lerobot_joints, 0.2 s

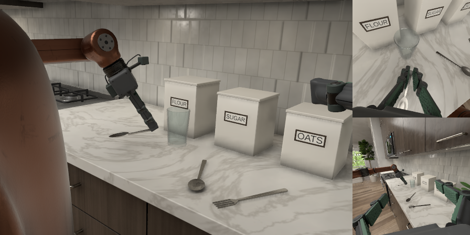R joints 27 31 31 142 92 -80 164, 503 -205 313, 52 85 -7, 84 -50 21, 138. L joints 66 70 -54 67 -79 63 -33, 752 366 84, 44 -31 -84, -63 -78 -5, 11. Torso joints 367. Camera 91 -266 352, 75 61 -26, 64 -77 4
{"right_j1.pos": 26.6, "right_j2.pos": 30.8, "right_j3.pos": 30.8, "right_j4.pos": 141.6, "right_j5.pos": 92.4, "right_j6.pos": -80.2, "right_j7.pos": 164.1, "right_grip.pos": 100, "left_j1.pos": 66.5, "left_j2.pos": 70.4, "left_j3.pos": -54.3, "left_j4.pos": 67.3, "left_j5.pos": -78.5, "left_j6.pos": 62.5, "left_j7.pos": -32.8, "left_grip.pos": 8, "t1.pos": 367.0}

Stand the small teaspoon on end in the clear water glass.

{"right_j1.pos": 26.6, "right_j2.pos": 30.8, "right_j3.pos": 30.8, "right_j4.pos": 141.6, "right_j5.pos": 92.3, "right_j6.pos": -80.2, "right_j7.pos": 164.2, "right_grip.pos": 100, "left_j1.pos": 63.9, "left_j2.pos": 74.9, "left_j3.pos": -49.4, "left_j4.pos": 73.2, "left_j5.pos": -76.7, "left_j6.pos": 54.2, "left_j7.pos": -29.3, "left_grip.pos": 0, "t1.pos": 367.0}
